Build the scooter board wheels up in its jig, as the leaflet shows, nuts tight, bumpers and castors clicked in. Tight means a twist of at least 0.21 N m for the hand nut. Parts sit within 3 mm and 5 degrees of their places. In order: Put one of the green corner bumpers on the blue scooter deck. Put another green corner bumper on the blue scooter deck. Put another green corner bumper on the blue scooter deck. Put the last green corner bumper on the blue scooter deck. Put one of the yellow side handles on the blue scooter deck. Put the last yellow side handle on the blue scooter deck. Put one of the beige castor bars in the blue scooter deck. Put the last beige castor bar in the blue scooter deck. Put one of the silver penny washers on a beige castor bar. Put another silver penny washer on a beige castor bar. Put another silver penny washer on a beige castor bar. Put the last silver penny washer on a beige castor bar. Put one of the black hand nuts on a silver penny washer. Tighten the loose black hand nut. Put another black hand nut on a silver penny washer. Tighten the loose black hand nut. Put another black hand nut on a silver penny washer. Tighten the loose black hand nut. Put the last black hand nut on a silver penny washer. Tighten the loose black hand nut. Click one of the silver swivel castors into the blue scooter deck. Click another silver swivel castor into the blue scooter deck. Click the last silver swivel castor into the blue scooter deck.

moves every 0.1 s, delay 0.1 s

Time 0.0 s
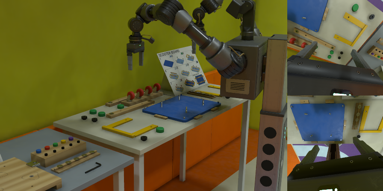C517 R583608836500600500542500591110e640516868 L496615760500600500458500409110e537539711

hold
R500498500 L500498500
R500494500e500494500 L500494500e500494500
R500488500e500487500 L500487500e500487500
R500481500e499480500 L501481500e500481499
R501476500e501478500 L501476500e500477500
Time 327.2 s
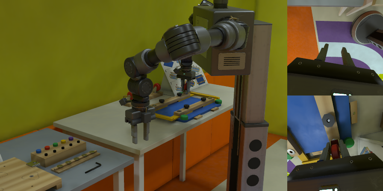C517 R569673857500600501421499562028e597549867 L507654606500600500577500564043e542553568

R500508500
R500509500
R500501501
R500500500
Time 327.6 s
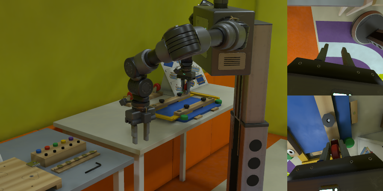C517 R569674857500600501421500562028e596549867 L507654606500600500577500564043e542553568

hold
hold
hold
hold
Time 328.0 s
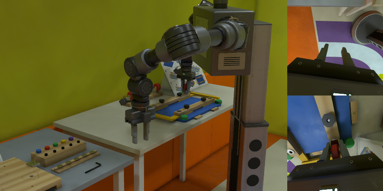C517 R569674857500600501421500562028e597549867 L507654607500600500577501564043e542553568

hold
R500499500
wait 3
R500499500500500500521
hold
hold
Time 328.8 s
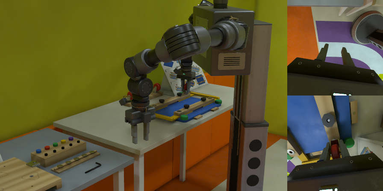C517 R569674857500600501421500562028e597549867 L507654607500600499577500564043e542553568

hold
hold
hold
R500495500
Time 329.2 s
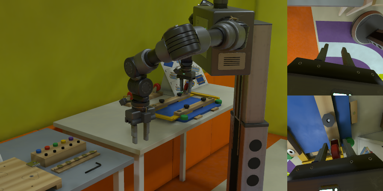C517 R569673857500600501421500562049e597548867 L507654607500600500577500564043e542553568

R500487500
R500476500
R500464500
R492461504501506499500
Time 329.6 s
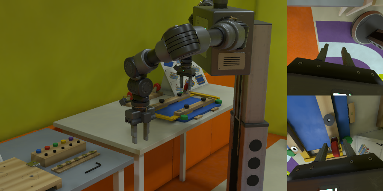C517 R569665857500600500421500562049e602543865 L507654607500600499577501564043e542553568

R478466512503518497500
R463479517504530494500e472504508
R454491517505538491500e455518513
R451500514504542490500e446527513
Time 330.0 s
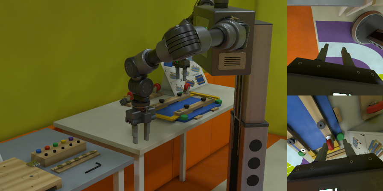C517 R559655861505600504441500581049e598539865 L507654606500600500577501564043e542553568

R453503510504544489500
R456502508503543489500
R460502507501540489500
R463502508499537490500
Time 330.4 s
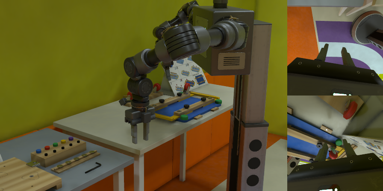C517 R539656865523597499503501600049e572553868 L507654607500600499577501564043e542553568

R465503510499532491500
R470504510498526493500
R477504509498520495500
R483503508499515496500
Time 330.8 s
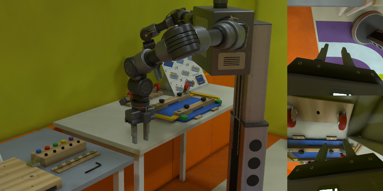C517 R528657868530594487537501593049e559561867 L507654607500600499577501564043e542553568

R486503509499513497500
R486504512499512497500
R488505515499511497500
R490506515499509498500
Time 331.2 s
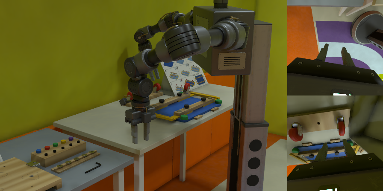C517 R521659873532592478555501583049e545566862 L507654607500600499577501564043e542553568

R494506513499507498500e476505489
R497506510500505499500e481504492
R499504508e488503495
R502504504e495502498
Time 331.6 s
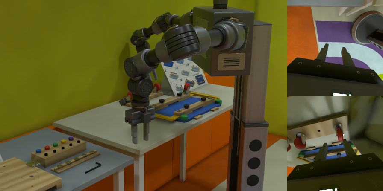C517 R519661877531592475562500579049e538568859 L507654607500600500577501564043e542553568

R501504502e498501499
hold
hold
hold
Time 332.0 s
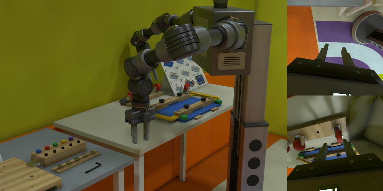C517 R520662878531592475561500579049e537568858 L507654607500600499577500564043e542553568

R502506503
R504513505500501500500e494506497
R505521507
R504525506
R504528505
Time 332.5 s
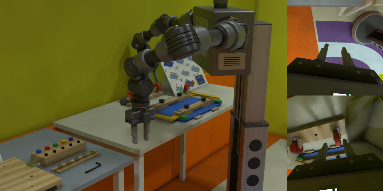C517 R521668880531592475562500578049e534573856 L507654607500600500577501564043e542553568

R503527504
R502520502
R501513501
R500506500
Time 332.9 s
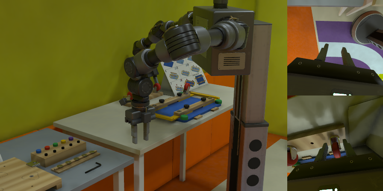C517 R522677881532591475562500578049e531580853 L507654607500600499577500564043e542553568

hold
hold
hold
R500500500500500500469
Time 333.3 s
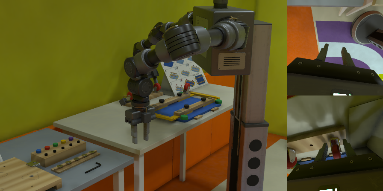C517 R522678881531592475562500578049e531581852 L507654607500600499577500564043e542553568

hold
hold
hold
hold
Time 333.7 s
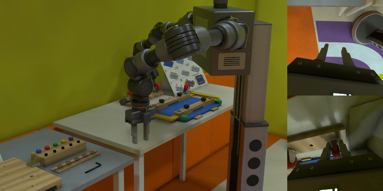C517 R522678881531592475562500578027e531581852 L507654607500600499577500564043e542553568

hold
R500495500
R500486500
R500475496500498500500
R499465488500493500500
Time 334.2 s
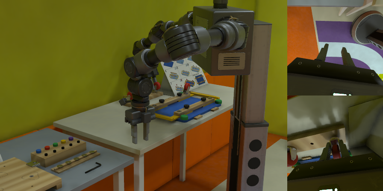C517 R522674881532592476562500579027e533576855 L507654607500600499577500564043e542553568

R498465473499485500500
R497471457499477500500
R495479445500471500500
R493485440500466500500
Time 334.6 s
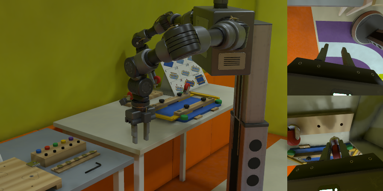C517 R521662866536592486537500593027e544565862 L507654607500600499577501564043e542553568

R493490438499463499500e488491496
R492493436499460499500e473489489
R492494436499459499500e463492484
R492496436499458499500e452491476
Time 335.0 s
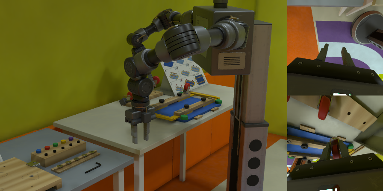C517 R518659841539592506484500599027e535561858 L507654607500600499577501564043e541553568

R492497437500460500500e446493469
R491498437500462500500e441491459
R492501436499466500500e438496451
R492502438499471499500e440497443
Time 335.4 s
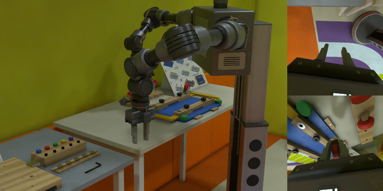C517 R515658816530592526436500577027e513558842 L507654607500600499577501564043e542553568

R492505443500478499500e447499440
R494509452500487500500e459504447
R496512463499494500500
R498513477
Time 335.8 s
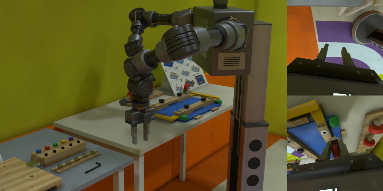C517 R513661796524592532421500561027e497560821 L507654606500600500577500564043e542553568

R499513489
R499509496
R500505499
hold
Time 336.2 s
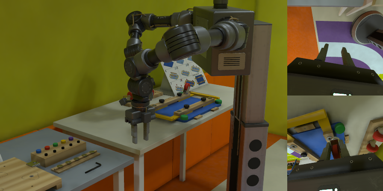C517 R513665793525592531421501561027e495563818 L507654607500600499577501564043e542553568

hold
R500499500
hold
hold
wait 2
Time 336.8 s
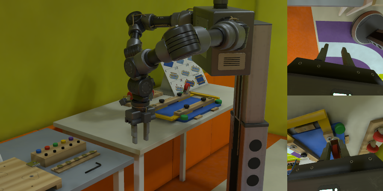C517 R513665793525592531421501561027e495563818 L507654607500600500577500564043e542553568

R501500500
R503500500
R506501500
R507501500501500500500
R506500500
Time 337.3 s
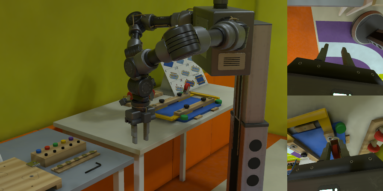C517 R515666794525592531421500561027e495564818 L507654607500600499577500564043e542553568

R506500500
R506500500
R507501501
R507501501
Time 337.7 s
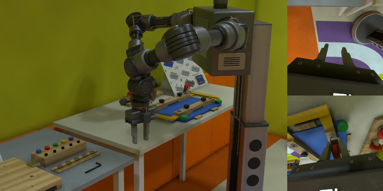C517 R517666794524592532421500561027e495564818 L507654607500600500577500564043e542553568

R507501500500499500500
R506501500
R506501500
R505502500
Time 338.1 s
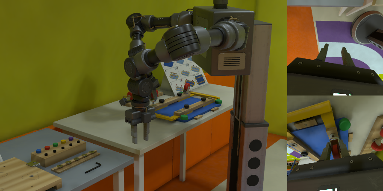C517 R519667794524592532420500561027e495566818 L507654607500600500577500564043e542553568

R503504500
R501506500
R500506500
R500506500
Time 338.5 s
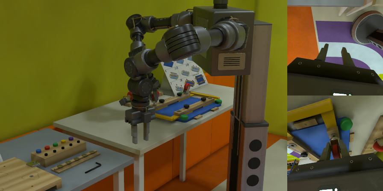C517 R520669794524592532420500561027e495567818 L507654607500600499577500564043e542553568

R500506500
R500506500
R500506500
R500506500
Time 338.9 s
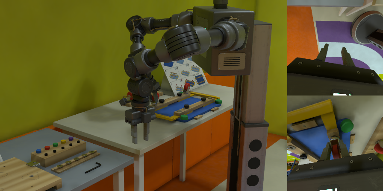C517 R520671794524592532421500561027e495569817 L507654607500600500577500564043e542553568

R500506500
R500506500
R500505500
R500506500
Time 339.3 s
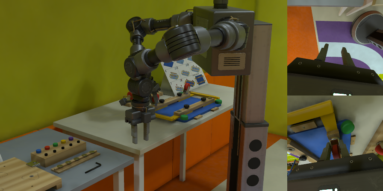C517 R520672794524591532420500561027e495571817 L507654607500600500577501564043e542553568

R500508500
R500509500
R499500501500500500500
hold
